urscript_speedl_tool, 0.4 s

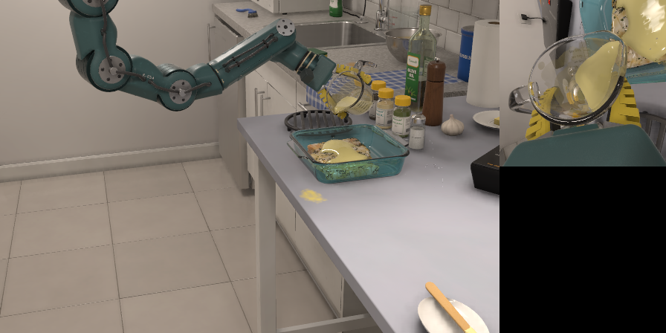R 248 470 1516, 81 53 -24, -57 80 -15, 77. Base. Camera 592, -1 39 92, 100 2 0

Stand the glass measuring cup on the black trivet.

speedl(in_tool([-0.014, 0.008, 0.004, -0.26, 0.11, -0.36]), a=5)
rq_move(70)
set_base([0.000, 0.000, 0.000])
